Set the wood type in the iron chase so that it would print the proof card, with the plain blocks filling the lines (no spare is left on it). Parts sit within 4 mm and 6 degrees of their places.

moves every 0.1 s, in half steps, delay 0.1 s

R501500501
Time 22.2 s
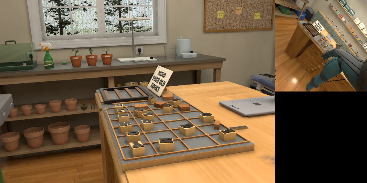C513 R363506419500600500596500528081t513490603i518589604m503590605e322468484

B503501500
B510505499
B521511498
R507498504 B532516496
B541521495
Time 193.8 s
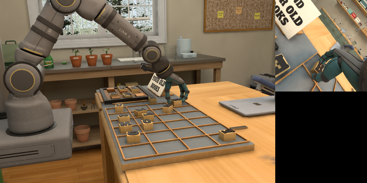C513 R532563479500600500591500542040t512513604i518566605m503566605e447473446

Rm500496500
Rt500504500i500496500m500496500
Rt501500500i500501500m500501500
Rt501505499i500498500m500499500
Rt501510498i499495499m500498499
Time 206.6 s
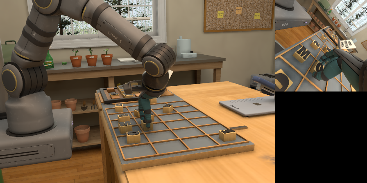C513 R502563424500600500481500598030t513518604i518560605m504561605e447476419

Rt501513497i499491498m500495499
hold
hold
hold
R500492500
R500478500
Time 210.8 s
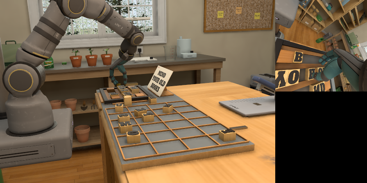C513 R479552521518598510421508561037t512515605i517565605m504564605e445473447

R520498511518592481500
R518500501515592481500
R517500491512590478500
R512500487509576481500
R508500486505560483500
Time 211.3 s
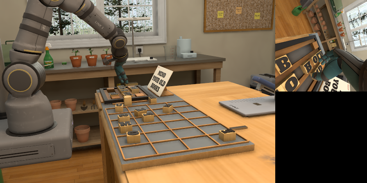C513 R483552523534594504471506595037t512515605i517565605m504564605e433467445

R507500484502546486500
R507500484500542489500
R504498484501538490500
R504498484501536490500
R502500483501534493500
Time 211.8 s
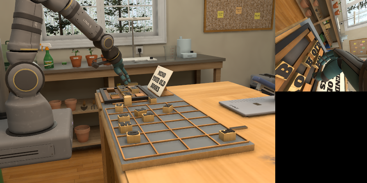C513 R485552519544589490511505599037t512515605i517565605m504564605e423465446

R504500481500534492500
R505498480500534492500
R505496480500534489500
R506498470498546487500
R507500455494564483500
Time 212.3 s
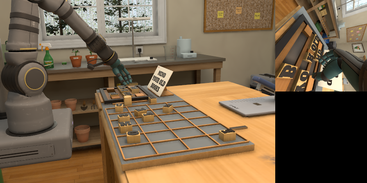C513 R485552515545587481532504595037t512515605i517565605m504564605e420465446

R508500436491582480500
R508498422488592478500
R506502415487592479500
R504508411482592481500
R505516416483582486500e519518556
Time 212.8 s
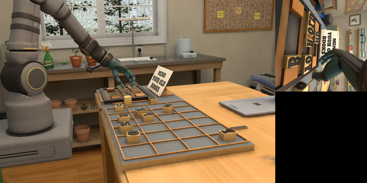C513 R486552502538579452577502564038t512515605i517565605m504564605e421465450

R504522429483568492500
R503524448487548496500
R502520469491528497500
R502514483
hold
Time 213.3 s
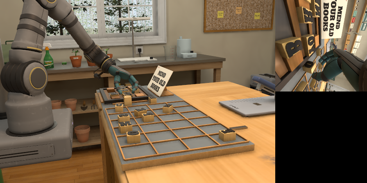C513 R486556488517571431597500523038t512515605i517565605m504564605e425469460

R501502499500502500500
hold
hold
R501500499
hold
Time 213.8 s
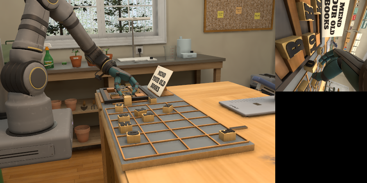C513 R486556487516570431598500522038t512515605i517565605m504564605e425469461

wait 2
R500502497
R501508496
R501516496
R501522496
R503526497
R501526499
R501526499
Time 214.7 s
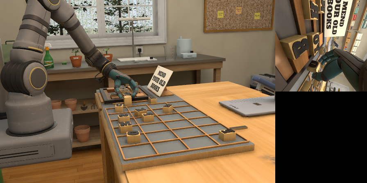C513 R486560487516570431598500522038t512515605i517565605m504564605e426471463

R501518499
hold
hold
hold
Rt500505500i500497500m500497500
Rt500507500i500495500m500495500
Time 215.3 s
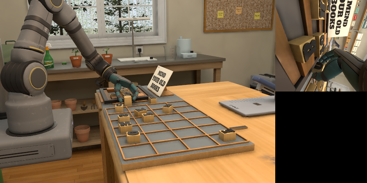C513 R486563487516570431598500522037t512515605i517564605m504564605e427471464

Rm500495500
Rt500505500i500495500m500495500
Rt500501500m500498500
Rt501505498i500497499
Rt501511497i500494499m500498499
Rt501515496i500493498m500496498
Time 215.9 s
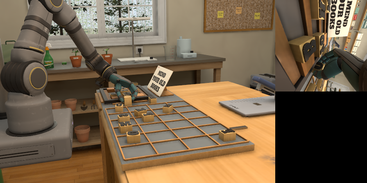C513 R486563487516570431598500522025t513521604i517559605m504559606e427471464

Rt501513497i500492498
Ri500491498m500495499
Rm500495499
hold
Rt501513497
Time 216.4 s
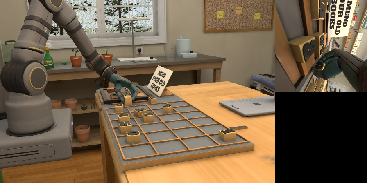C513 R486563487516570431598500522024t513522604i518558605m503559605e427471464

hold
R501498499
R501490499
R501478499
R501462499
R501452499501498501500
R507452498504498501500
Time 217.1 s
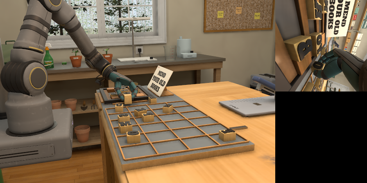C513 R486559487516571431598500522024t513523604i518558605m503559605e425470461

R516458501509496503500
R538472506521494504500
R560484512534488507500
R584494516550484514500
R597496517560478521500
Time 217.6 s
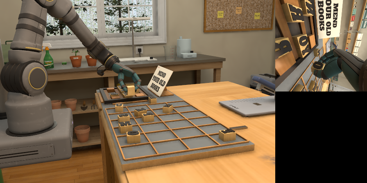C513 R493553489516579442596500527024t513523604i518558605m503559605e425467454

R597496511567476525500
R586494505569476526500
R568494495564478525500
R549494489557480521500
R535496483552482521500
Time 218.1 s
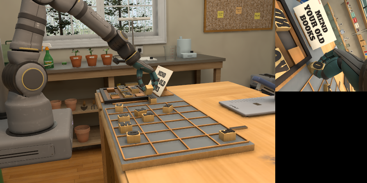C513 R509553492505599484591503542024t513523604i518558605m503559605e429466447

R519498474549484521500e531502447
R508498469546484524500
R492500462549482527500
R475500451555478532500
R459502439561476538500
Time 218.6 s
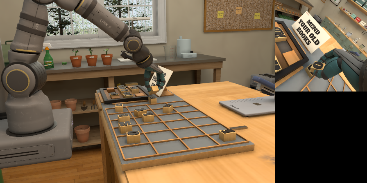C513 R511554487487598517585502553024t513523604i518558605m503559605e435467437

R444506428562476542500
R436514425558478541500
R437524433548480537500
R448530448536484529500
R465528467522490521500
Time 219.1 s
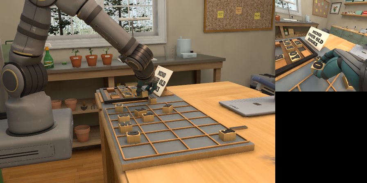C513 R499555475459578548575500566024t513523604i518558605m503559605e442471425

R481524482512494511500
R493524493
R497526497
R500526500
R500522500499500501500
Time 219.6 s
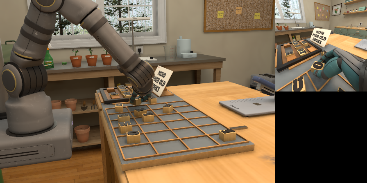C513 R495561472452571552573500568024t513523604i518558605m503559605e446474422

R500516500
R500512500
hold
hold
hold
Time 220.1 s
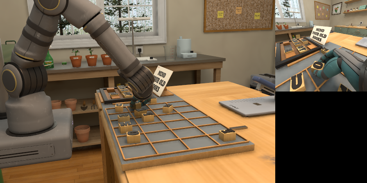C513 R495564472452571551573500568024t513523604i518558605m503559605e447475421

Rt500511497i500493498
Rt500505499i500497499m500498499
Rt500499500i500501500m500501500
hold
Rt500498500i500502500m500502500
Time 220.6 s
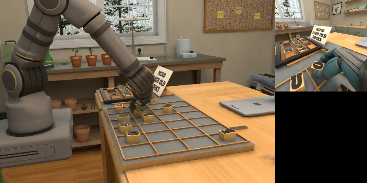C513 R495564472452571551573500568026t512521605i518560605m503560605e447475421

Rt500498500i500502500m500502500
Rt500496500i500504500m500504500
Rt500495500
Ri500502500m500502500
hold
